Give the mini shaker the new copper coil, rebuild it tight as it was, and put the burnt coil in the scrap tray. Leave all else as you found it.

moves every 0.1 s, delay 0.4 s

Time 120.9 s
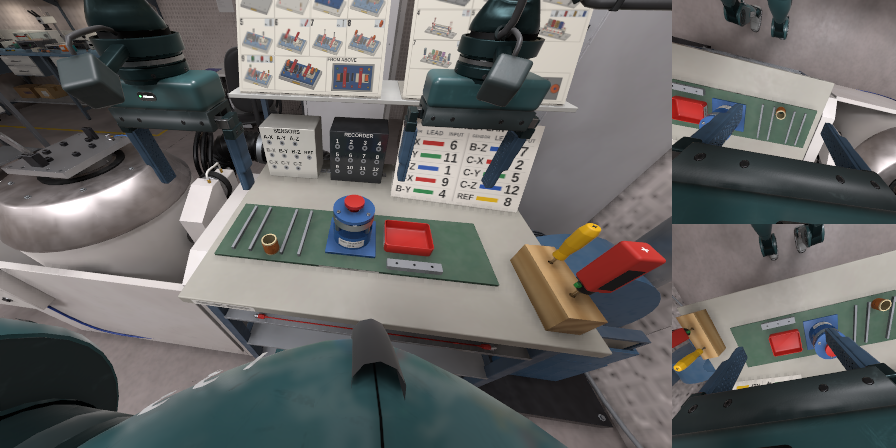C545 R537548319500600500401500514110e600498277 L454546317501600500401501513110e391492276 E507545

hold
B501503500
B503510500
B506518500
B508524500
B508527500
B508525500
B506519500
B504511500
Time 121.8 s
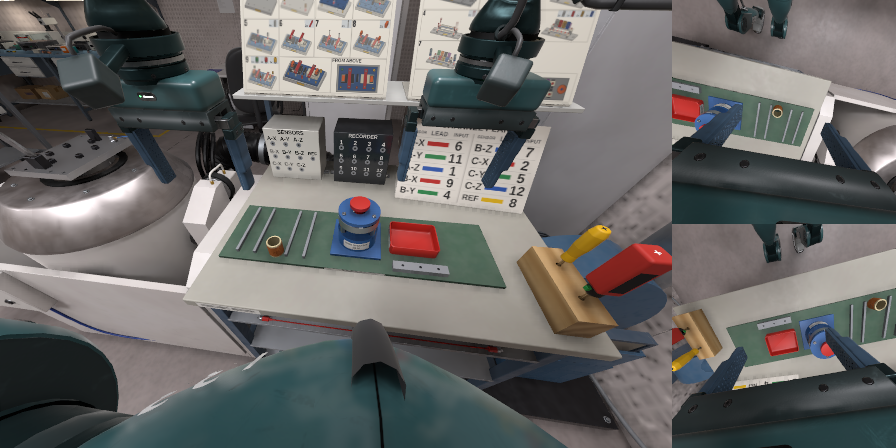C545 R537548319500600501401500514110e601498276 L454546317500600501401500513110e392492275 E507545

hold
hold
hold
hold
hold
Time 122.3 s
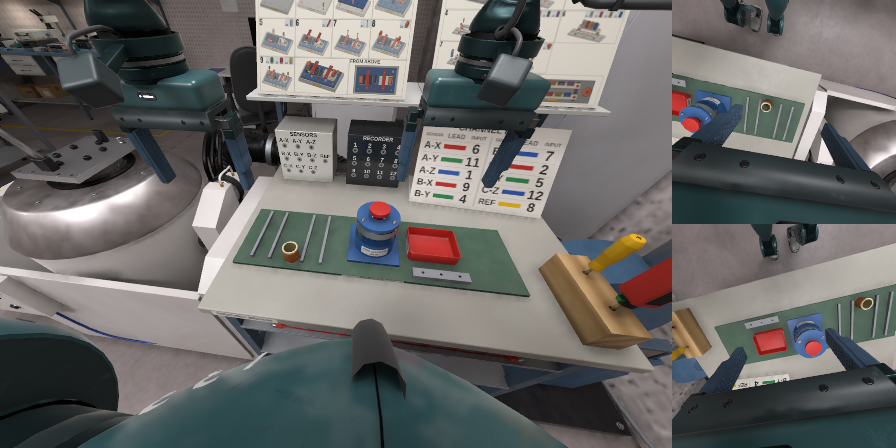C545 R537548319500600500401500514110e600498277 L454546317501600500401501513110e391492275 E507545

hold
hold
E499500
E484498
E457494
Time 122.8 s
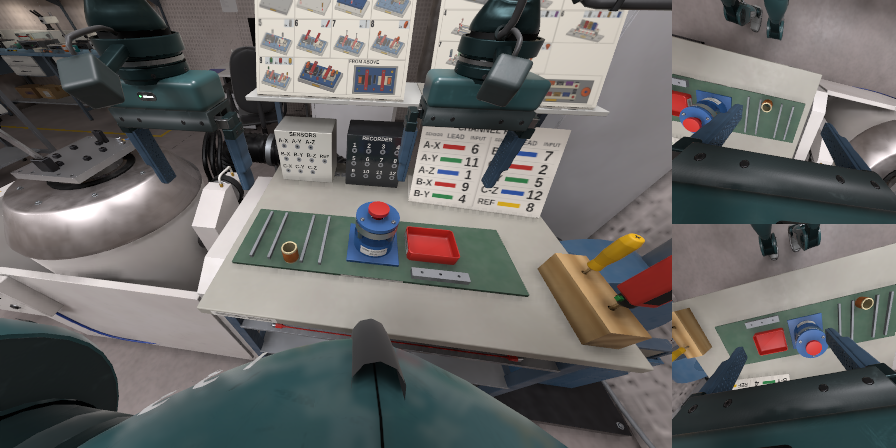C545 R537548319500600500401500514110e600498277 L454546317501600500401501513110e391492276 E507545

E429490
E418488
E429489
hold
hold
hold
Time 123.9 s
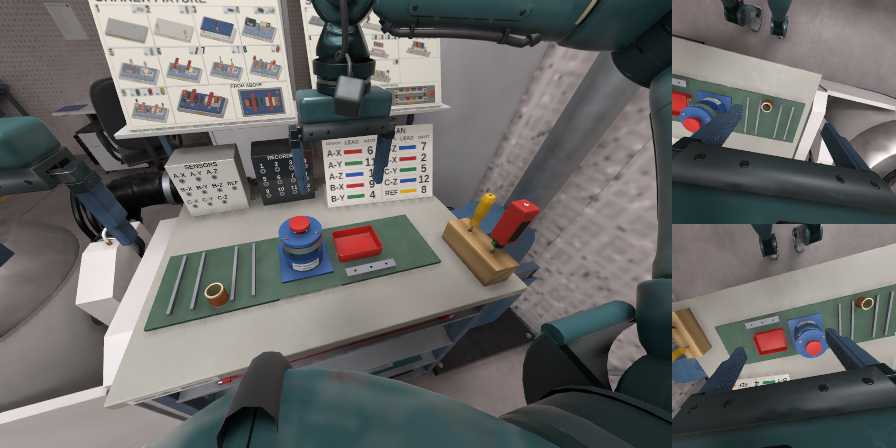C541 R500549326500600500403500475110e574499311 L424547293500600501403501474110e381493230 E485542

L499500500
L496499500501500499500
L493499500502500498500e498501492
L490499500502499498500e498500488
L488498500503499497500e497502486
L485498501504499496500e495505483
L483498500505500496500e495506481
L481499499506500495500e494509478
L480499499507500494500e493511476
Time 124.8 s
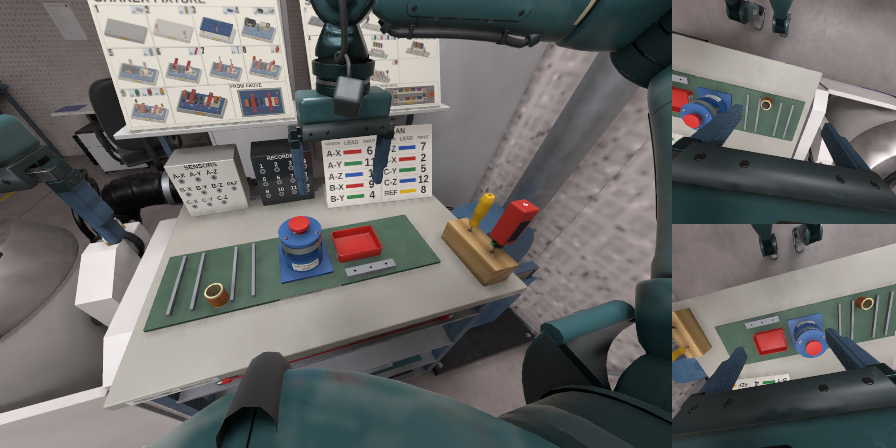C541 R500549326500600500403500475110e574499311 L420547293503600503404504473110e380494227 E485542

L479500499508501493500e493513476
L479501500508502493500e493516476
L480503500509502493500e493519477
L481505501510503492500e492523477
L484507502512504491500e492525479
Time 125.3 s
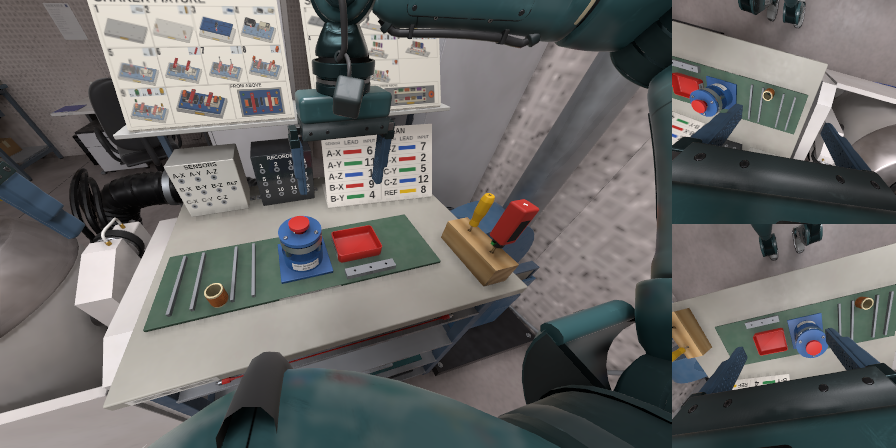C541 R500549326500600500403500475110e574499311 L410546293513598515405517475110e377498216 E485542

L486509504512505491500e492528482
L490510506513506492500e492531487
L494512509514507492500e492533490
L499512511514509492500e492533495
L504513514514510493500e492534502
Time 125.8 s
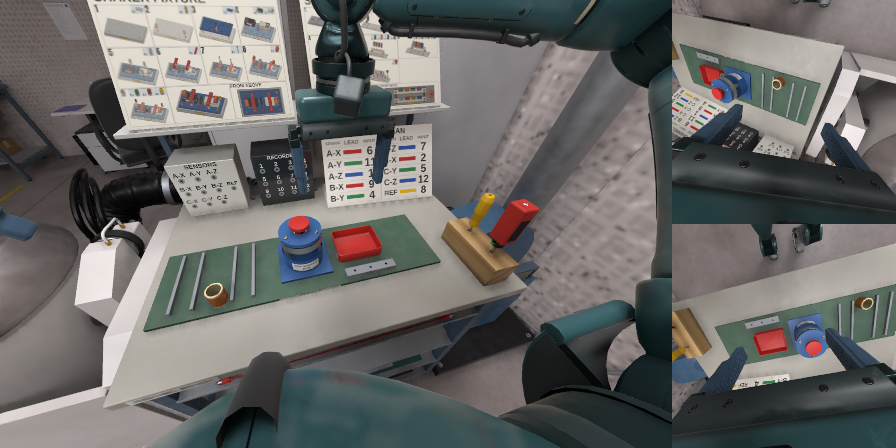C541 R500549326500600500403500475110e574499311 L399548293530590532408536486110e373510203 E485542

L509513517515511494500e493533506
L514512520515512494500e494530511
L519511521515513495500
L523510522515513497500e495527519
L527508523515513498500e496526524
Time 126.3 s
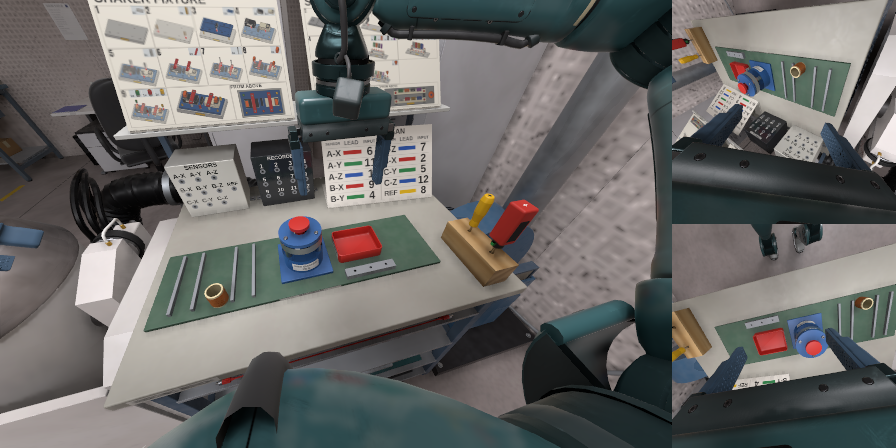C541 R500549326500600500403500475110e574499312 L398555299549573548414550512110e368529199 E485542

L531507523514513500500e497519527
L533505521513514501500e497508527
L534503520513514502500e498505527
L533503518513513503500e500503529
L534504516512513503500e501501529
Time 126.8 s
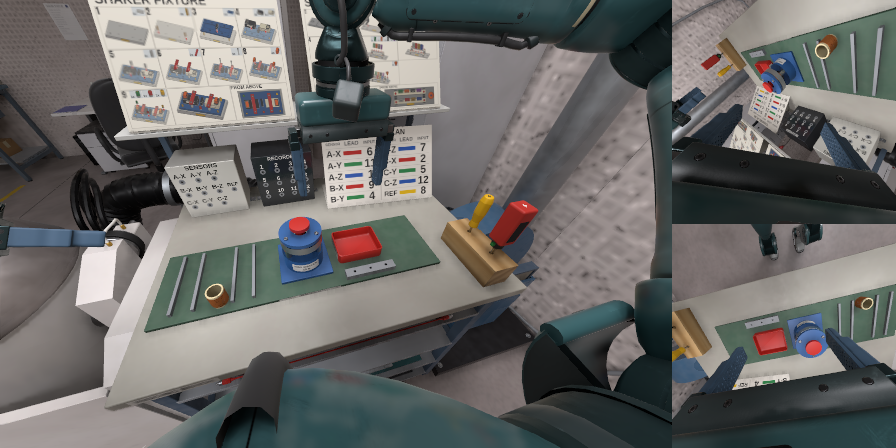C541 R500550326500600500403500475110e574499312 L410562311566555551425547547110e365545209 E485542

L532503513511512504500e502500527
L530503511510511505500e502497524
L527503509510510505500e503493523
L524503508509509505500e503493520
L521503506508508506500e503492518
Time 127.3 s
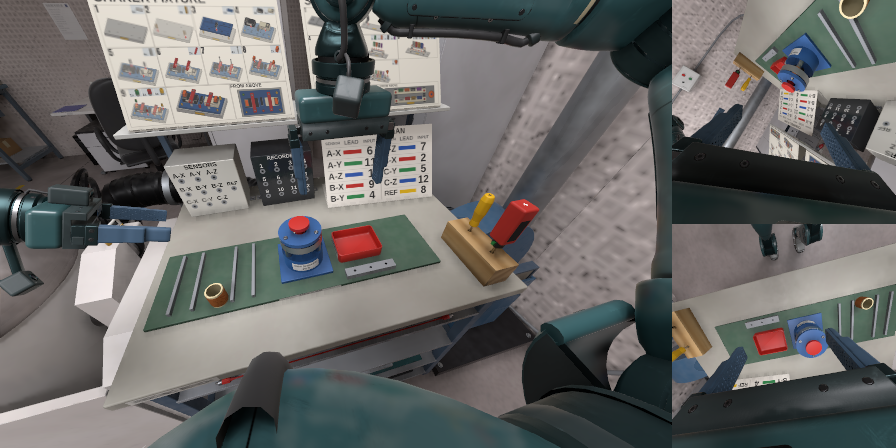C541 R500549326500600500403500475110e574499311 L429563322576547545439529574110e365547225 E485542

L517503505506507505500e503490516
L514502504505506504500e503493513
L511502503505505504500e502493510
L508503501504503503500e502494507
L506501501502502502500
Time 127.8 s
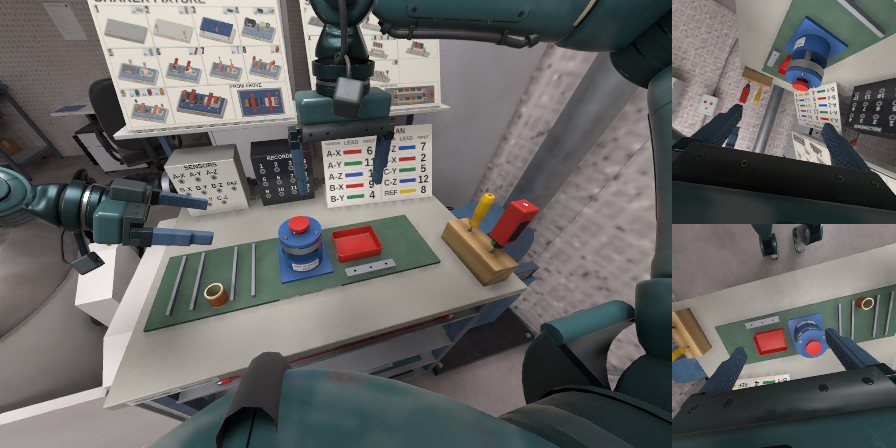C541 R500549326500600500403500475110e574499311 L442565326579548539452509587110e367544237 E485542

hold
hold
R502501500500500500460 L500500500
R513503502500502500460
R526505505500506500460
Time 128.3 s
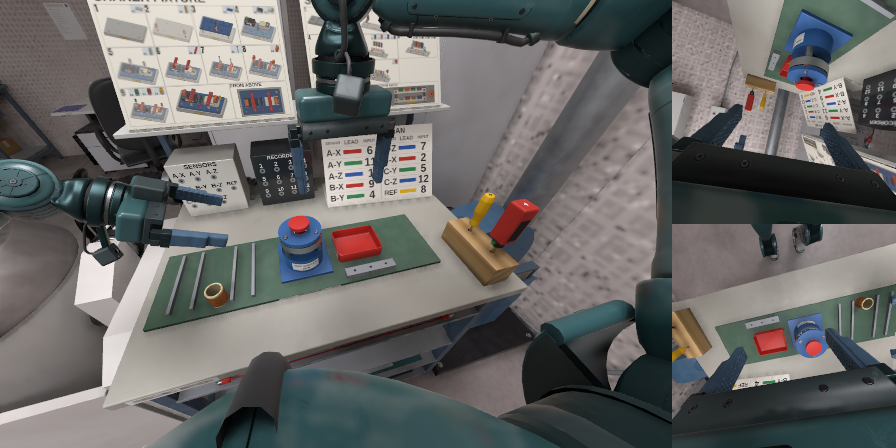C541 R500549326500600500403500475110e574499311 L447566328579550537458500591110e368541242 E485542

R539507508500511500464
R547508510500515500500e540511486
R549509510500520500500e540512483
R551510510500524500500e539516482
R551510510499525499500e536517481
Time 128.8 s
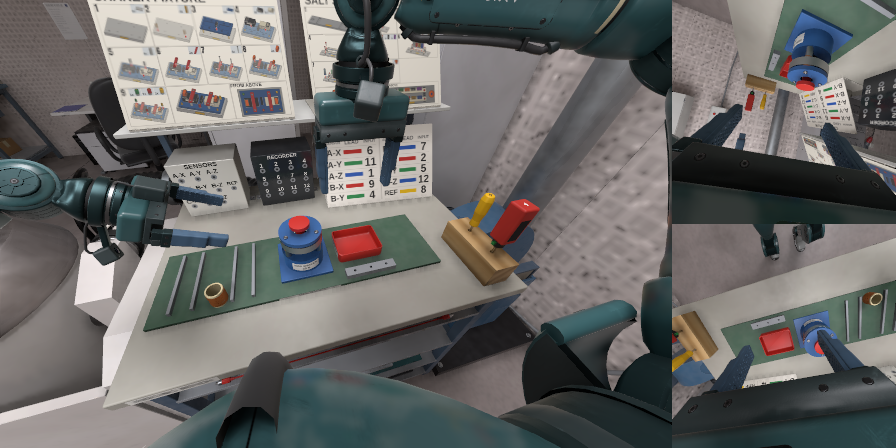C541 R508550328500600500402500481085e580501310 L447566328579550537458500591110e368541242 E485542

R550509510499526499500e532517480
R549509510500526499500e530518479
R550509510500526500500
R551509510500526500500
R549510510500525499500
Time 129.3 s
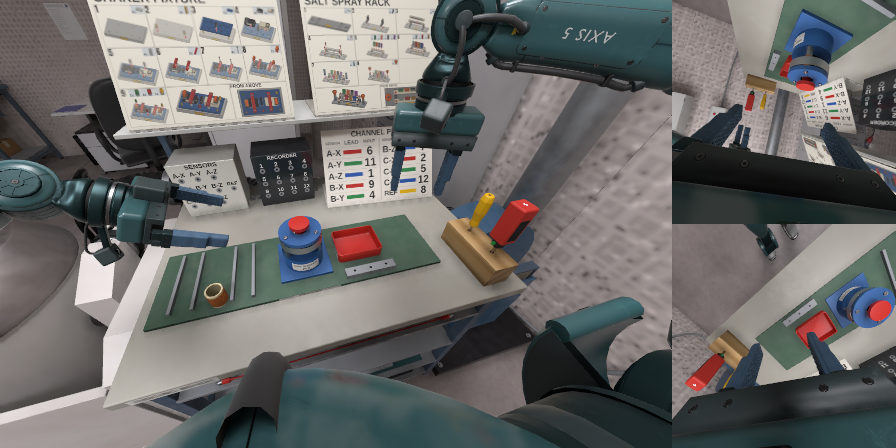C541 R535555334500600500403500522063e601509301 L447566328579550537458500591110e368541242 E485542

R549510510500525499500
R549509510500525499500
R550510510500526499500
R550510511500525499500
R550509510500522499500
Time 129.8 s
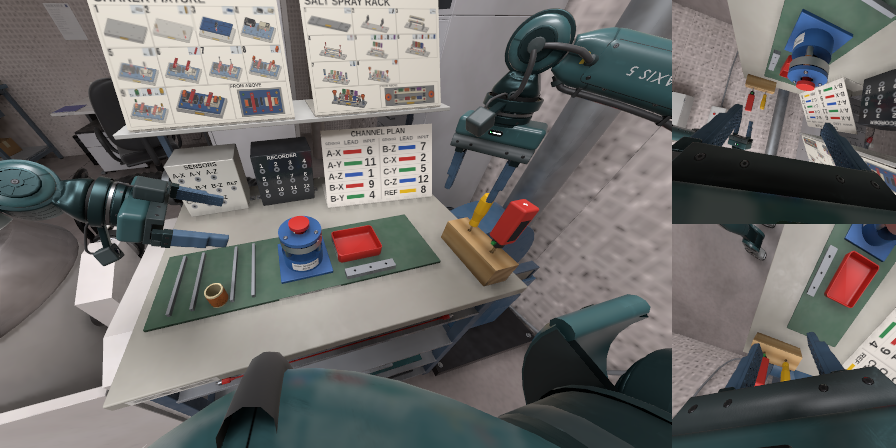C541 R563561339499600500425500566063e616521290 L447566328579550537458500591110e368541242 E485542

R547508510500517500500
R538507508500512500500
R527505506500507499500
R513502503500503499500
R503501501
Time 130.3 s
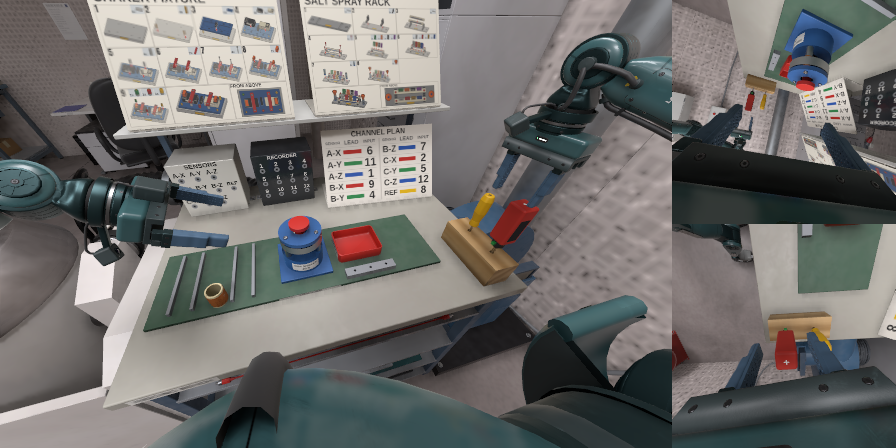C541 R593566346499600500464500593063e624533280 L447566328579550537458500591110e368541242 E485542

hold
hold
R502510503501501500500
R504522505501503500500
R504532503
R502536501500501500500
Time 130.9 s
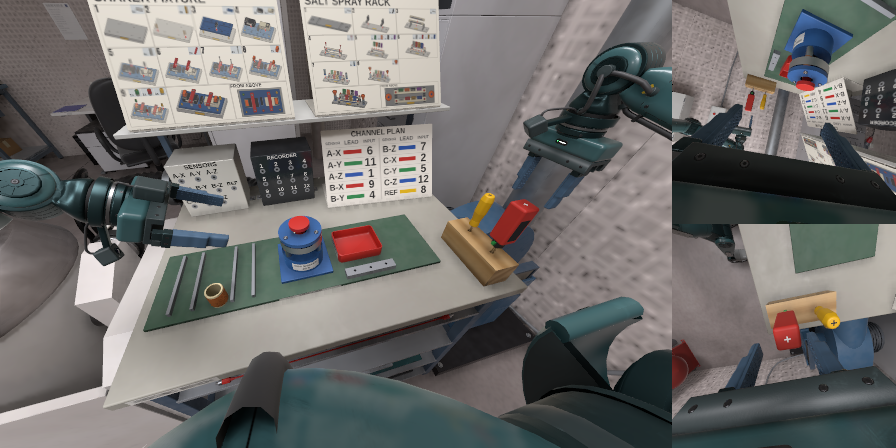C541 R600568347500600500471500596063e624534279 L447566328579550537458500591110e368541242 E485542

R500534500
R500529500
R500522500
R500516500
R500508500
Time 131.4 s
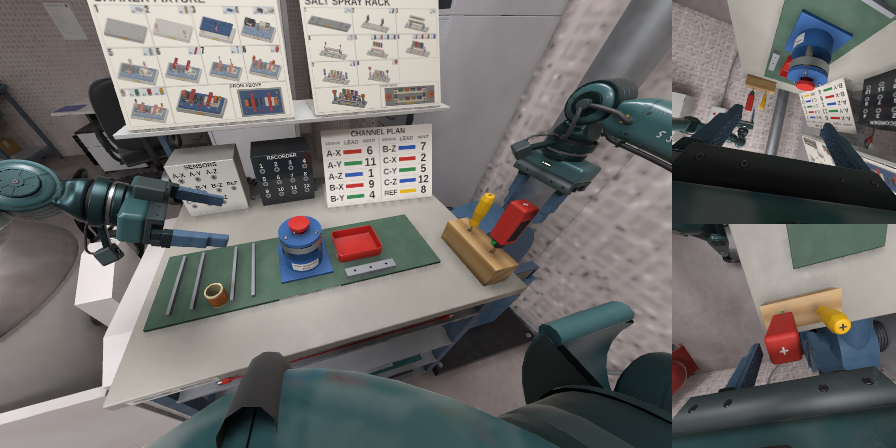C541 R602580348500600500473500596063e625537277 L447566328579550537458500591110e368541242 E485542

R500502500
hold
hold
R500500500500501500460
R500500500500501500460
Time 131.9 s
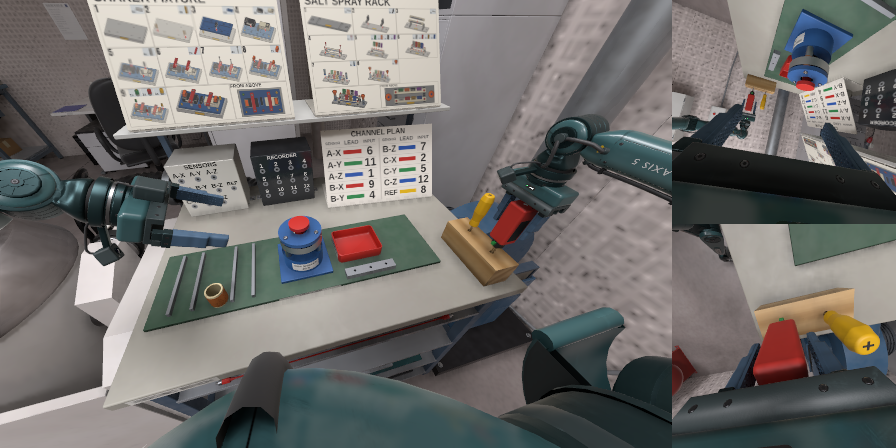C541 R602591349500600500473500596063e625539276 L447566328579550537458500591110e368541242 E485542

R500500500500500500460
R500500500500500500460
R500500500500500500460
R500500500500500500490
R500500500500500500490
R500500500500500500490
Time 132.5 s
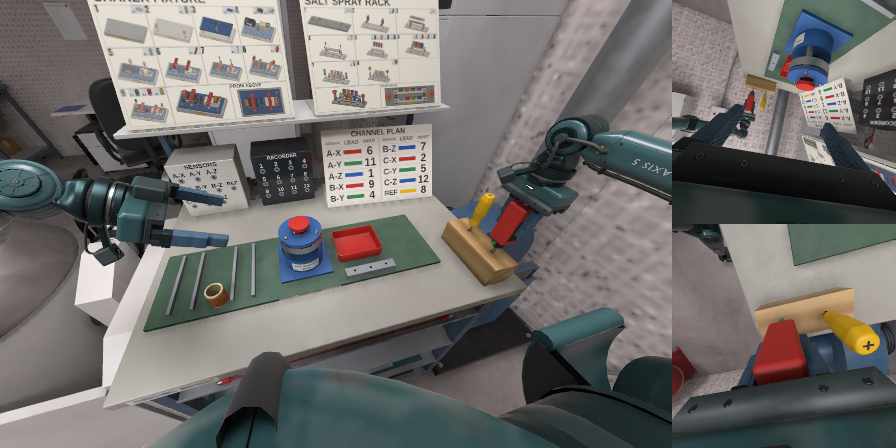C541 R602591349500600500474500597042e625539276 L447566328579550537458500591110e368541242 E485542

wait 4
R500487500 L500500500500500500460
R500472500 L500500500500500500460
R500462500 L500500500501500500460
R499457500 L500500500501500500463
R496455500500501500500
R490457500500504500500e495486508
R475467500500509500500e493482512
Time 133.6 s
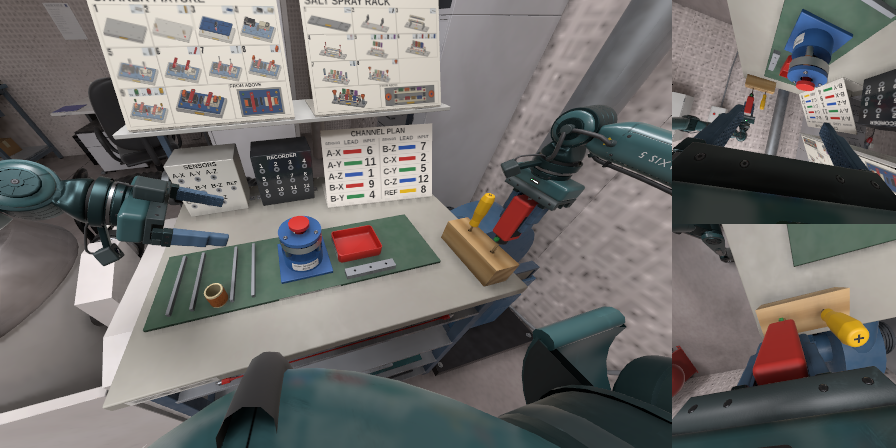C541 R602586348500600500474500597042e625538276 L447566328579550537458501591101e368541242 E485542

R460477500500515500500e491480514 L499500499
R451487500500522500500
R448492500500529500500
R447495499500534500500
R446495499500538500500
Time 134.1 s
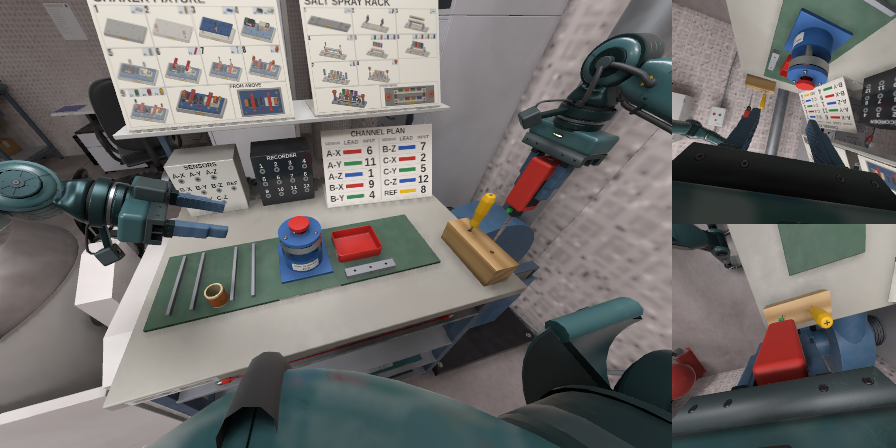C541 R596564348499600501481499598042e623532281 L447566328579550537458500591064e368541242 E485542

R447495500500539500500
R447495500500540500500e476477521
R447494500500540501500e473476521
R447493500500540500500e470477520
R447494500500540500500e467478520
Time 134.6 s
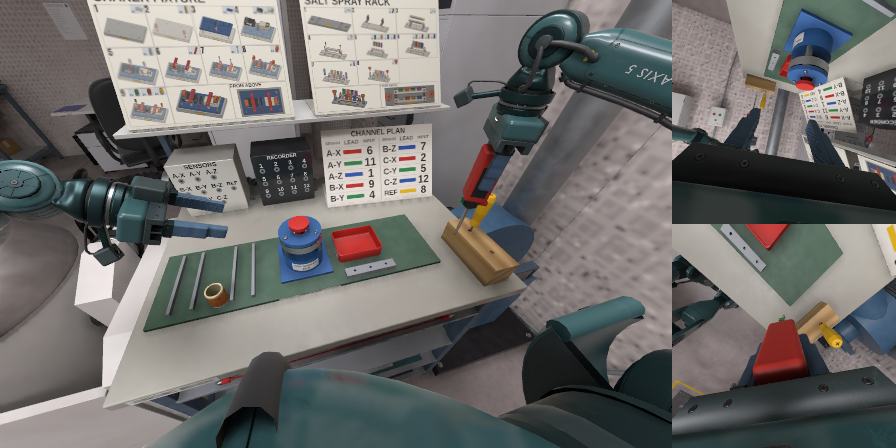C541 R568560348500600501537499593042e615522291 L447566328579550537458500591064e368541242 E485542

R447495500501540500500e465479518
R448494500501540500500e462480516 L500500500
R448494500500540500500e459481514
R446494500500540501500e456482513
R447495500501539500500e454483510
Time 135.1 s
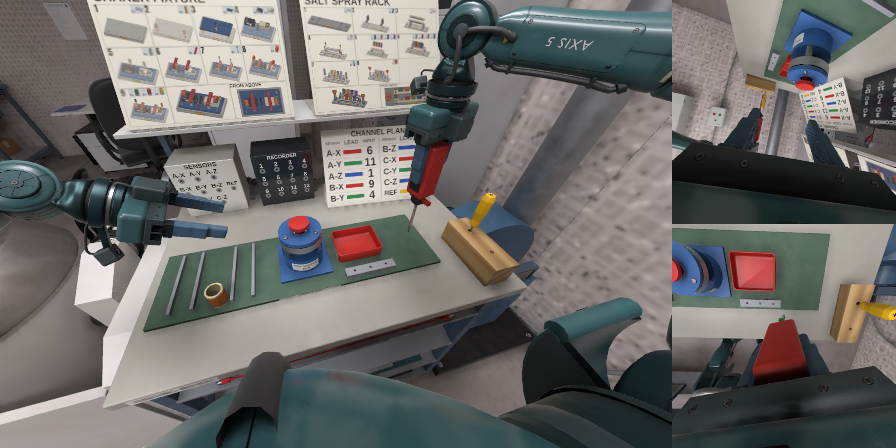C541 R539557348501600500591500542042e599509303 L447566328579550537458500591064e368541242 E485542

R447495499500540500500e452484507
R448494499500539500500
R448494500501537500500
R448495500501534500500 L502500501
R448495500500528501500 L511500505
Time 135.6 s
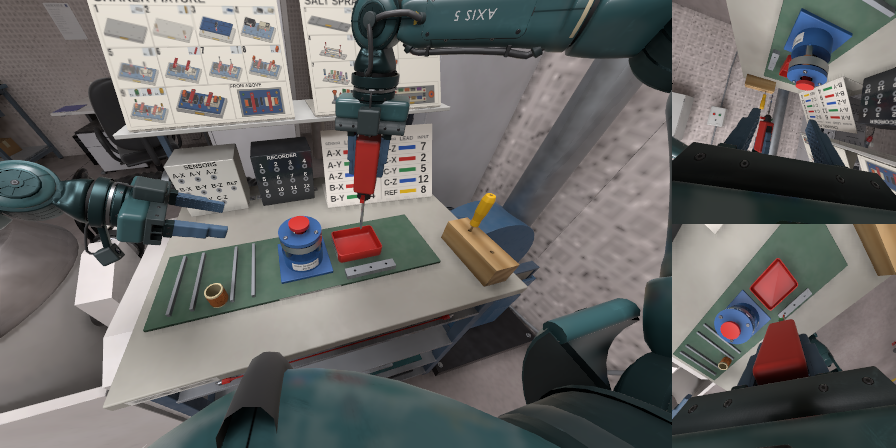C541 R509555347501600500595500469042e575499311 L447566328579550537458500591064e368541242 E485542

R450494500500522501500 L520500509
R461495500500515500500 L522500510500500501500
R472496500501509500500 L520500508
R486498499 L512499505
hold
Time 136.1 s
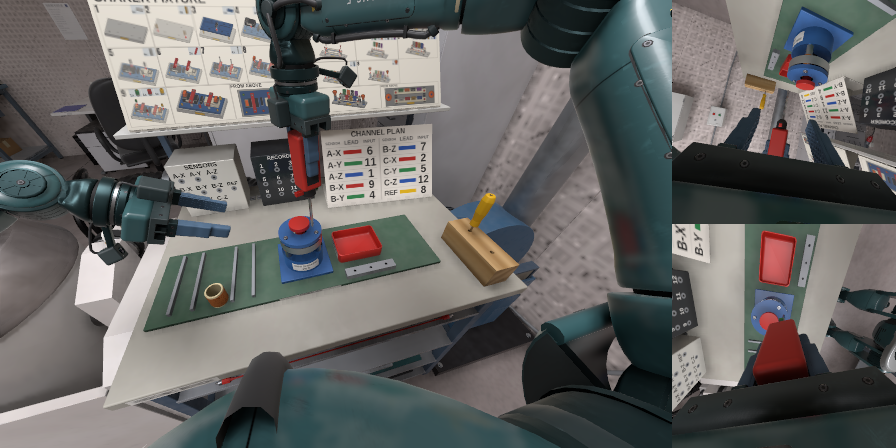C541 R480553347500600500556500417042e547495312 L449566329579550537458500591064e369541244 E485542

hold
hold
hold
hold
L507497505
